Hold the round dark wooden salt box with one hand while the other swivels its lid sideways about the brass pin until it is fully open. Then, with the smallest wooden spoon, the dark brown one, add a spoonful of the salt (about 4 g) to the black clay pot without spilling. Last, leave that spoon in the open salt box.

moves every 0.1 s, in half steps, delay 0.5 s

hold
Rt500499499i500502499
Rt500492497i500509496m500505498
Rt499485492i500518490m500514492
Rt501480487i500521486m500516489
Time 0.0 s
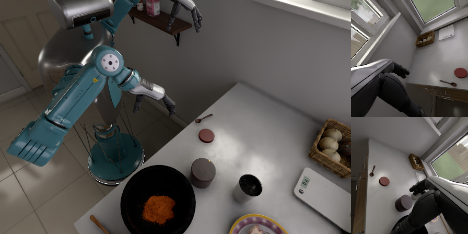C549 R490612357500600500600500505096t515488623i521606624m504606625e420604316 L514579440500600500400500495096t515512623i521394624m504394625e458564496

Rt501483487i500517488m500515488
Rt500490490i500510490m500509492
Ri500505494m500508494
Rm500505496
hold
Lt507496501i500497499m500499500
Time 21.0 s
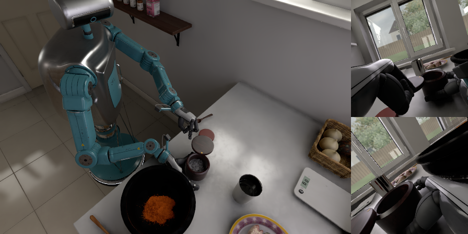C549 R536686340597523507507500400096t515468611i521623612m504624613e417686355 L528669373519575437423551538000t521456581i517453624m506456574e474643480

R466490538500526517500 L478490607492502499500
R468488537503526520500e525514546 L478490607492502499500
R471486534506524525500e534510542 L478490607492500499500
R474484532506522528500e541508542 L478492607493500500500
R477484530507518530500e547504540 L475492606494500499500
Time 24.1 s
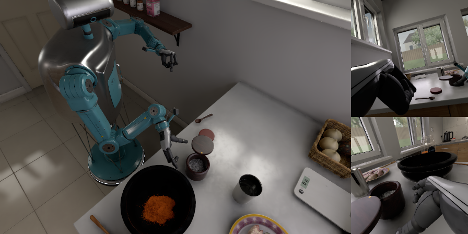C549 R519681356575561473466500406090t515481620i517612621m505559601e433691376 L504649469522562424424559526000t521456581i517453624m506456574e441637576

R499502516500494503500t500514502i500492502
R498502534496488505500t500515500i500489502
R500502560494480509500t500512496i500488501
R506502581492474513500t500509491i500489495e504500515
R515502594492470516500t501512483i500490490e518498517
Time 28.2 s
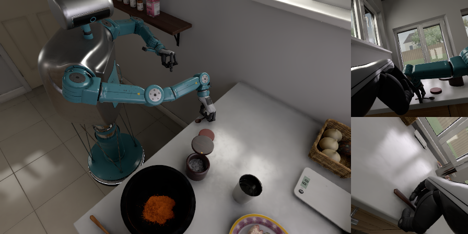C549 R554693420488599491555499417013t518527606i518566607m506544574e484643407 L504649469522562424424559526000t521456581i517453624m506456574e441637576

Rt500504500
Rt500504500i500496501
Ri500496501
Ri500496501
Rt500502500i500496501
Rt500502500i500496501
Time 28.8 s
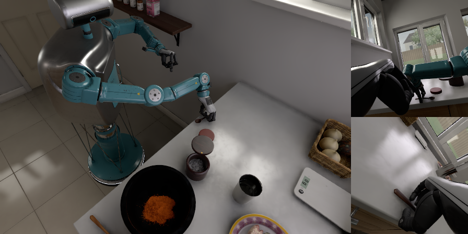C549 R554693420488599491556499417011t517529606i518566607m506544574e483643407 L504649469522562424424559527000t521456581i517453624m506456574e441636576

Rt500503500i500496501
Ri500496501
Rt500503500i500496501
Ri500496501
R497510502t500502500i500495501
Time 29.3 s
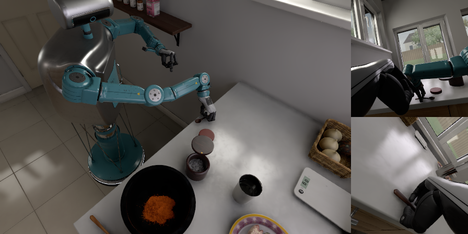C549 R554693420488599491556499417004t517533606i518561607m506543574e483643407 L504649469522562424424559527000t521456581i517453624m506456574e441636576

Rt500499499i500499499m500500499
Rt501502498i501497498m500500497
Rt501504496i501495497
Rm500500497
Rt501504498m500500497
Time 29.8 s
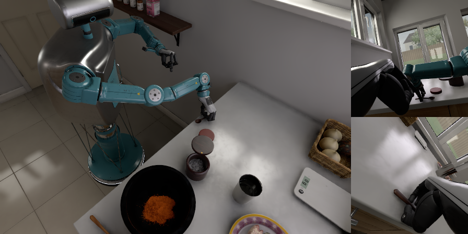C549 R555693420488599491556499417000t517536607i518558608m506543574e483643407 L504649469522562424424559527000t521456581i517453624m506456574e441636576

Rm500500497
Rm500500497
Rm500500497
R497506502m500500497
R497496502
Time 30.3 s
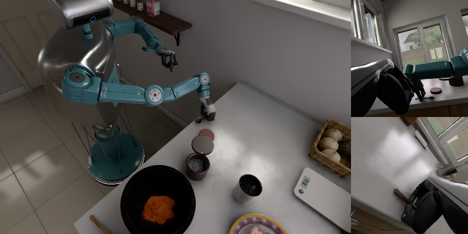C549 R554693420488599491556499417000t518537605i519557606m506544571e483643407 L504649469522562424424559527000t521456581i517453624m506456574e441636576

R498486501m500500497
R500478500
R500478500t500503499i500497499m500501498e507488490
R500478500t500501500i500499500e509486488
R502476499m500501501e507486490
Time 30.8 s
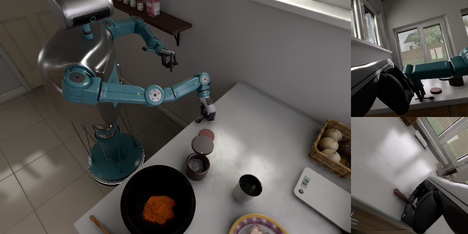C549 R554693420488599491556499417000t518537605i519556606m506544566e483643407 L504649469522562424424559527000t521456581i517453624m506456574e441636576

R500474500i500498500m500500502e505486494
R499474498e505484494
R500484500e502490496
R500494500
hold
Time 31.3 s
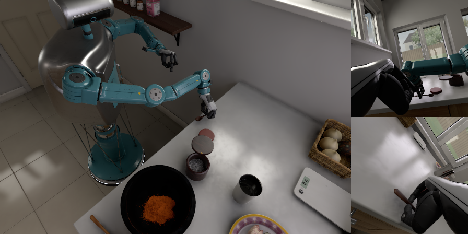C549 R554688420487599491556500417000t518536606i519557607m506545563e485641405 L504649469522562424424559527000t521456581i517453624m506456574e441636576

hold
R508494491502504496500t500503499i501496498m500500501
R517488480503508490500t500504499m500500499e506488481
R528476461505512484500i501495498
R536468445506514478500m500501498
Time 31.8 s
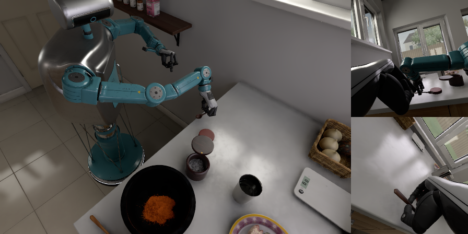C549 R554684420487599491556500417000t518536606i518557608m506544565e486638404 L504649469522562424424559526000t521456581i517453624m506456574e441636576

R541458434507516472500t501505498
R539454426507518470500
R534452419507520470500m500500499
R528452417506520471500
R518450414504518469500
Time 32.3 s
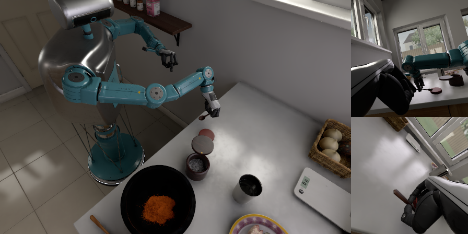C549 R559680415495600494550498414000t517536606i519556608m506544564e487636400 L504649469522562424424559526000t521456581i517453624m506456574e441636576

R510452413504518469500e488502421
R499456408504518469500
R492458409503520470500
R480464407503520470500
R472468409503520470500
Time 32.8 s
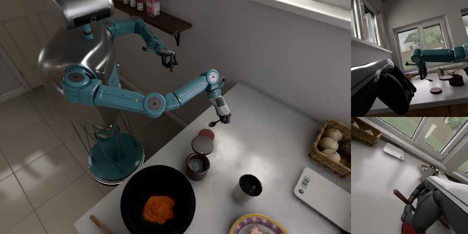C549 R569667395521598499534492406000t518536606i519556608m506545563e488636385 L504649469522562424424559526000t521456581i517453624m506456574e441636576

R463478410504520472500
R458486414504522472500e452518426
R453496418504522472500
R450504423504522472500
R450512430505522474500
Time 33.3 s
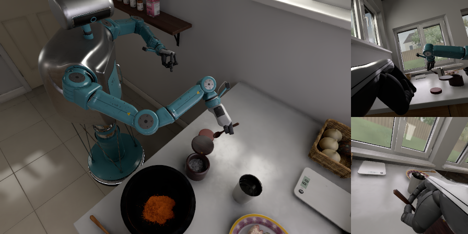C549 R568656371547588497514489402000t518536606i519556608m506545563e483638364 L504649469522562424424559527000t521456581i517453624m506456574e441636576

R454516442505520476500
R465516456504516482500
R477512472504512489500
R488506487
R496502495
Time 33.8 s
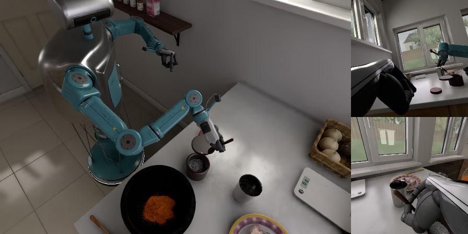C549 R557653348567573489493492401000t518536606i519556608m506545563e470644345 L504649469522562424424559527000t521456581i517453624m506456574e441636576

hold
hold
R500500497503502498500
R498504491508504494500
R494520492508500484500
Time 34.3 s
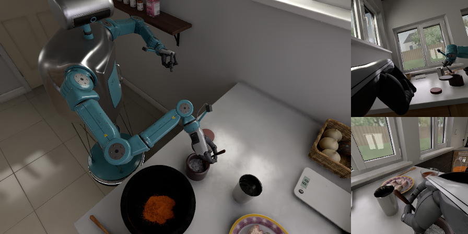C549 R551656340574565484481498402000t518536606i519556608m506545563e461648337 L504649469522562424424559527000t521456581i517453624m506456574e441636576

R490536497504494475500
R488544501498490471500
R487544502498492474500
R490542503500496483500
R494538502
R497532500501500504500
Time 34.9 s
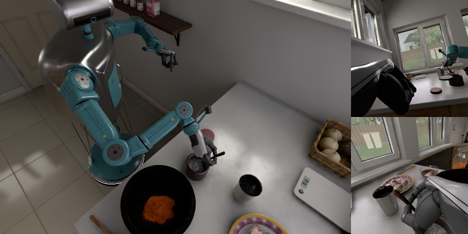C549 R550657338577562486480503402000t518536606i519556608m506545563e458649336 L504649469522562424424559527000t521456581i517453624m506456574e441636576

R498524501502500513500
R500518500504500522500
R503512500504500529500t500504499i501495497
R500508500505500526500
R492506503504500519500
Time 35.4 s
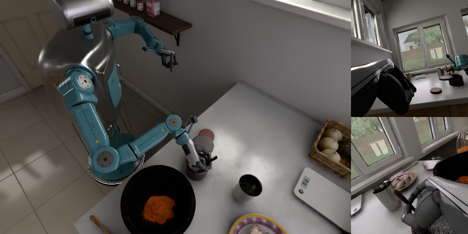C549 R548668339588547490486505401000t518536606i519556608m506545563e449655332 L504649469522562424424559527000t521456581i517453624m506456574e441636576

R484504502503500518500
R482504503502500519500
R487504502503502520500
R491504502502504523500
R497504500503504528500e527486512
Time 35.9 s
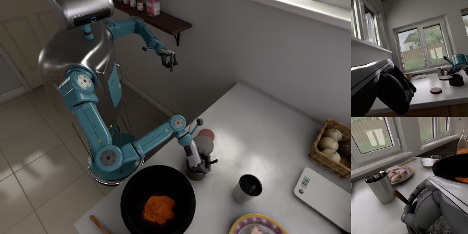C549 R548673339578563492485506401000t517536607i519556608m506545563e452654334 L504649469522562424424559526000t521456581i517453624m506456574e441636576

R502502499503502530500
R506500498502502533500
R507502500502502533500
R510500500502502533500
R512498499504502535500
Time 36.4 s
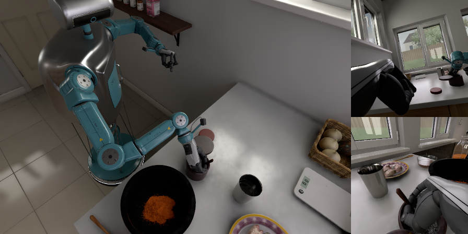C549 R544674340565576493483505402000t517536607i519555607m506545563e455653335 L504649469522562424424559526000t521456581i517453624m506456574e441636576

R513498498504502535500
R513498498502502533500
R513500498502500533500
R513498498501500532500
R513496498500502533500
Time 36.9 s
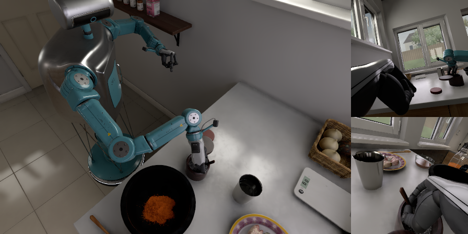C549 R544676339540591493480502402000t517536607i519555607m506545563e464649342 L504649469522562424424559526000t521456581i517453624m506456574e441636576

R512492499498502531500t501505498
R507486500497502530500t502506497i501495497
R504484499496502528500t501505498i500496498
R502486499496502521500t501505497
R500488500496500511500t501507497i501495497
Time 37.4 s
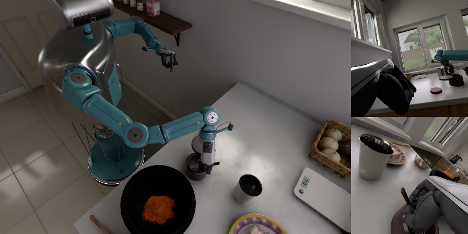C549 R546676339510599495479498402000t517536607i519555607m506545563e476641353 L504649469522562424424559526000t521456581i517453624m506456574e441636576

R498490497496500505500t501505497i501496497
R495494496498500504500i501496498e509480528
R497498500e508486521 L500500500
R500498503498500501500t501504498e502496506
hold
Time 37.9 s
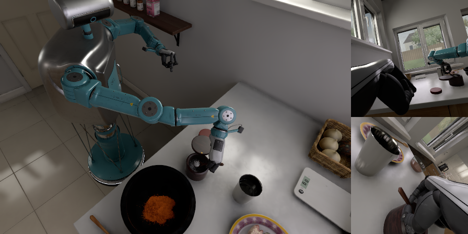C549 R547672339484598493479490403000t518536607i519555607m506545563e487627373 L504649469522562424424559526000t521456581i517453624m506456574e441636576

R500500497
hold
hold
hold
hold
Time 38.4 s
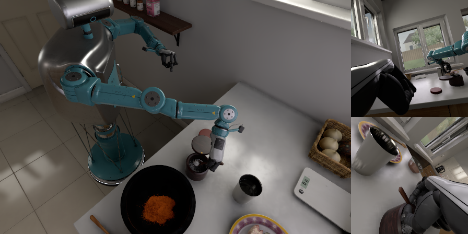C549 R547671339481598491479487403000t518536606i519556607m506545563e489623379 L504649469522562424424559526000t521456581i517453624m506456574e441636576

hold
hold
hold
hold
hold
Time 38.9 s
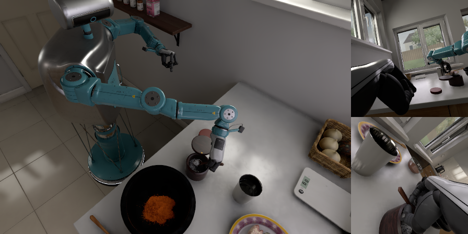C549 R547671339481598491479487403000t518536606i519556607m506545563e489623378 L504649469522562424424559527000t521456581i517453624m506456574e441636576

hold
hold
hold
hold
hold
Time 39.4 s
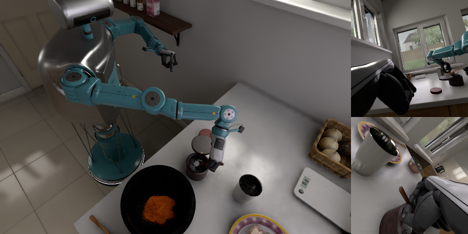C549 R547671339481598491479487403000t518536606i519556607m506545563e489623378 L504649469522562424424559526000t521456581i517453624m506456574e441636576

hold
hold
hold
hold
hold
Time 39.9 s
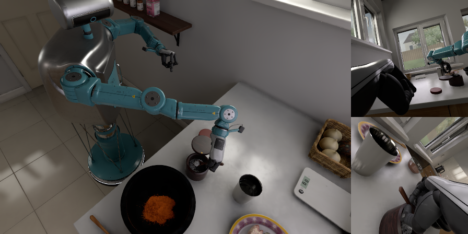C549 R547671339481598491479487403000t518536606i519556607m506545563e488623378 L504649469522562424424559526000t521456581i517453624m506456574e441636576

R501498502e502492509
R502496503500498500500e502490513
R505492504501494502500e494510479
R500488503501492502500e487530442
R494486502501488504500t500505498i501495497
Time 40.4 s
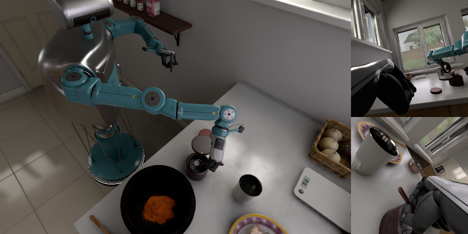C549 R547671339481598491479487403000t518536606i519556607m506545563e489623378 L504649469522562424424559526000t521456581i517453624m506456574e441636576

R494478505502486506500t500506498i501494497
R494478509503484508500t500505498i500495497
R497478510504482509500i500496498e492492473
R497478510506478511500e493478470
R494478509505478514500e495472476
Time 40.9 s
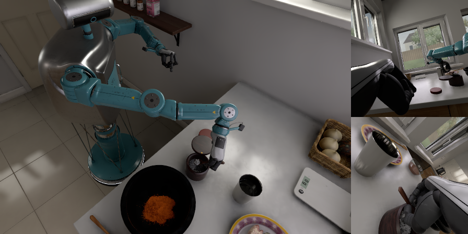C549 R547669339480598491483487402000t518536606i519556607m506545563e488625374 L504649469522562424424559526000t521456581i517453624m506456574e441636576

R492484509506478518500e498474487
R491490504504478519500e499480488
R480494490503478518500e487478462
R464500475502478516500e469482436
R450504460500478513500e456486418
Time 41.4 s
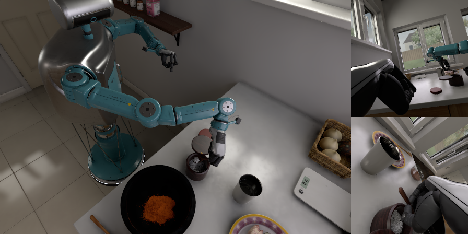C549 R546663341475596490500489401000t518536607i519556607m506545563e485625365 L504649469522562424424559527000t521456581i517453624m506456574e441636576

R446504455500478510500e448492417
R445506454500480507500e443498420
R447504452499480506500e438498427
R447502452498478507500
R447502452498478507500
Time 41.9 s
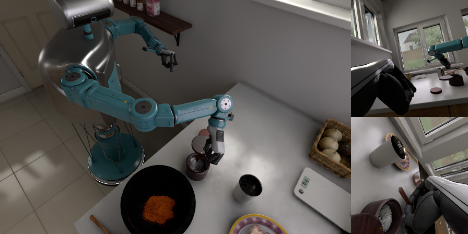C549 R540661340462592486521493403000t518536607i519556607m506545563e482619356 L504649469522562424424559527000t521456581i517453624m506456574e441636576

R447502452498478507500
R448504454498480507500
R452502459499482506500
R455502464499484506500
R463502468498486504500
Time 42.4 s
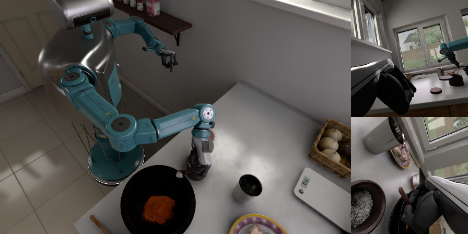C549 R526662327460589476541494409000t518536607i519556607m506545563e467618336 L504649469522562424424559527000t521456581i517453624m506456574e441636576

R471502474498488504500
R478502481500492503500
R485500486502494503500
R492500493
hold
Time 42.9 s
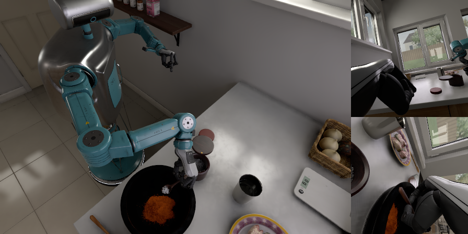C549 R513662315461586468557495418000t518536607i519556607m506545563e450619323 L504649469522562424424559527000t521456581i517453624m506456574e441636576

hold
hold
hold
hold
hold
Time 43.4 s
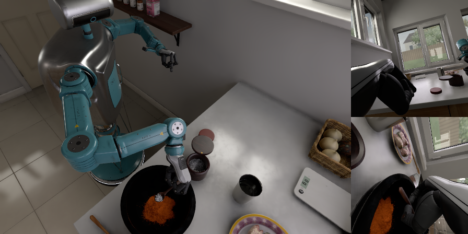C549 R508663310461585465563497422000t518536607i519556607m506545563e443619320 L504649469522562424424559527000t521456581i517453624m506456574e441636576

hold
R500498500501500494500
R500498500502500489500
R497496500503500480500
R497496500504500472500
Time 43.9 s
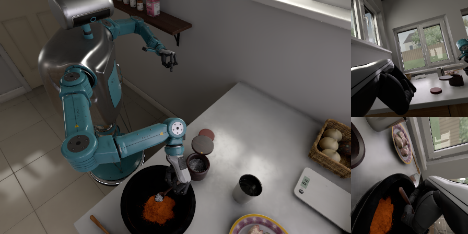C549 R508663310461585465563497422000t518536607i519556607m506545563e443619320 L504649469522562424424559527000t521456581i517453624m506456574e441636576

R496494498506500465500
R496494498507500462500
R494494499508500461500
R492494499508500461500
R490494497507500462500
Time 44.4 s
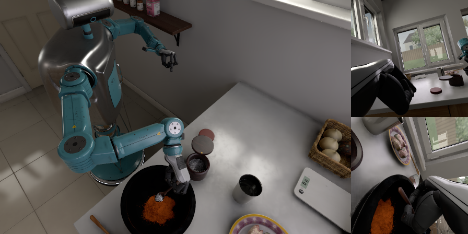C549 R508663310468588466562493422000t518536607i519556607m506545563e440619319 L504649469522562424424559527000t521456581i517453624m506456574e441636576

R490496497507500462500
R489496498507498462500
R489496498508498461500
R489496498508500461500e442506499
R486496498507500462500
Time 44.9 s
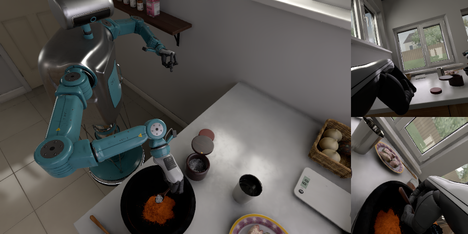C549 R508661310499596472557478421000t518536607i519556607m506545563e426619315 L504649469522562424424559527000t521456581i517453624m506456574e441636576

R486496498507500462500
R485498496508500464500
R485498496508500461500
R485498496508500461500
R483498498507500462500
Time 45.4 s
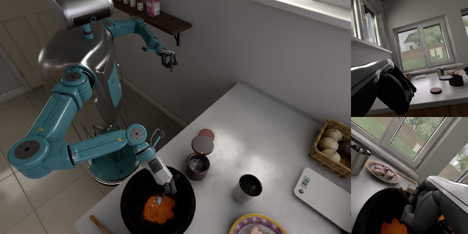C549 R506660310532592479548465419000t518536607i519556607m506545563e410619314 L504649469522562424424559527000t521456581i517453624m506456574e441636576

R482498496507500462500
R482498496507500462500e462524513
R485498496506500465500
R489498498506500471500
R492500499504500479500
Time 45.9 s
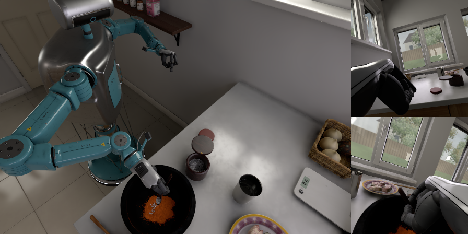C549 R504659309562577485534457416000t518536607i519556607m506545563e397620316 L504649469522562424424559527000t521456581i517453624m506456574e441636576

R496500498502500489500
R499500498
hold
hold
R512494506504504502500
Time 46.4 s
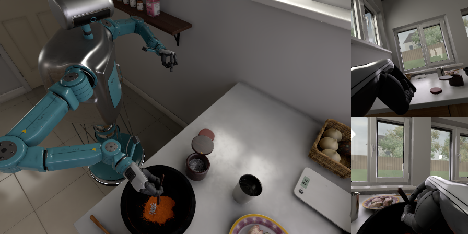C549 R500657309583555489519453414000t518536607i519556607m506545563e388626319 L504649469522562424424559527000t521456581i517453624m506456574e441636576

R527488512508508504500
R546480521512514509500
R560474527514520512500
R571468534518524514500t501506497
R575466536522524516500t501505497
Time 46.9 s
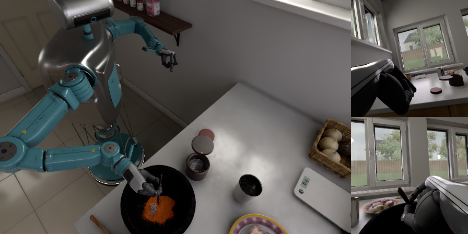C549 R500657308585551489517453413000t518536607i519556607m506545563e387627319 L504649469522562424424559526000t521456581i517453624m506456574e441636576

R573468538522524516500t501506497
R572474539522522516500t501507497i501495498
R570486543523522518500t501505497i501496498
R568498544523522518500t501505498
R568512547522522519500t501506497i501495497e614464545
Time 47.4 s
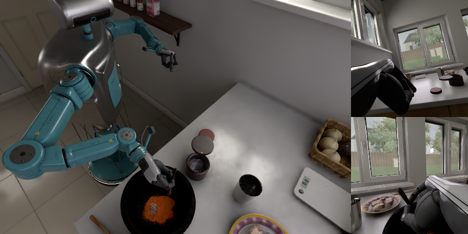C549 R512652314579559484508464407000t518536606i519556607m506545563e408624314 L504649469522562424424559526000t521456581i517453624m506456574e441636576

R569524548520522517500t501507497i501494497e609468556
R566534548518522517500t501508496i501493496
R559540546516520515500t501509495i501492496
R546534535514516512500t501510495
R532524523510512507500i502491495
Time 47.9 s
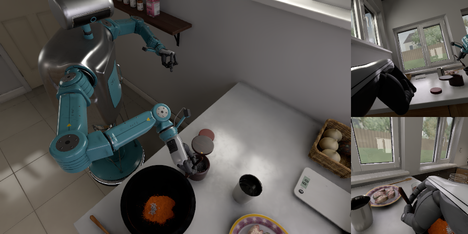C549 R530647325566574483492484402000t518537606i519556607m506545563e440615319 L504649469522562424424559526000t521456581i517453624m506456574e441636576

R516512511
R504504505t502508496i502492496
Rt501504499i500495498
R500500500t501503499i500496498
R502500499501500502500
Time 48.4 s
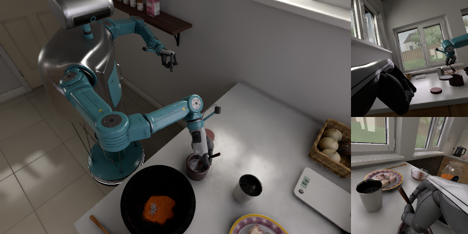C549 R546656337551585485475498403000t518537606i519556607m506545563e465611334 L504649469522562424424559526000t521456581i517453624m506456574e441636576

R503500500505498504500
R503502500508498504500
R504514499508502504500
R504528499505504504500
R506540501498506501500
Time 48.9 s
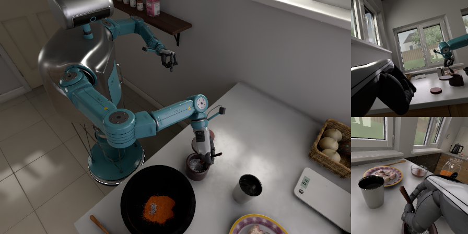C549 R547657339549586485472499404000t518538606i519555608m506545563e468612337 L504649469522562424424559526000t521456581i517453624m506456574e441636576

R504548499496508498500
R502548499496506495500e508514507
R498542501496502495500
R496530501498500501500
R496520501503500510500
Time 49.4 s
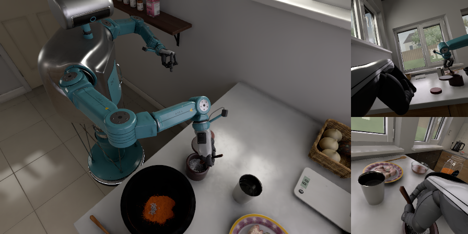C549 R548660339546588489471503404000t518538606i519555608m506545563e468613338 L504649469522562424424559526000t521456581i517453624m506456574e441636576

R498514501506500518500
R501512502508500524500
R497510502507500522500
R490508503504500519500
R484506502504498512500
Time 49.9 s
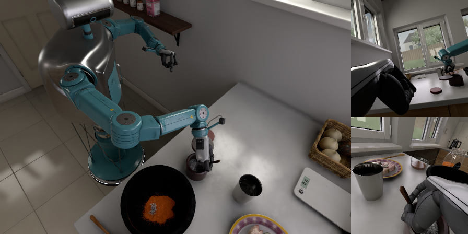C549 R549671339547587485468501405000t518538606i519555608m506545563e470617339 L504649469522562424424559527000t521456581i517453624m506456574e441636576

R482502503504498509500
R485500504505498514500
R491500504506498518500
R498498501510498523500
R506498498510498527500
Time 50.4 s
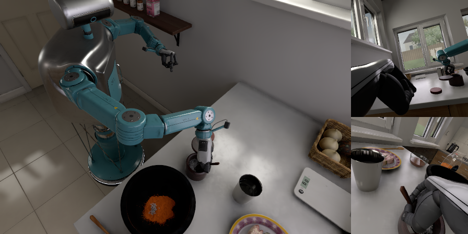C549 R547675339531595490467500405000t518538606i519555608m506545563e474618343 L504649469522562424424559526000t521456581i517453624m506456574e441636576

R510498497510498530500
R510498497510498530500
R510494497510498527500
R509488498510498523500
R506482498510498513500
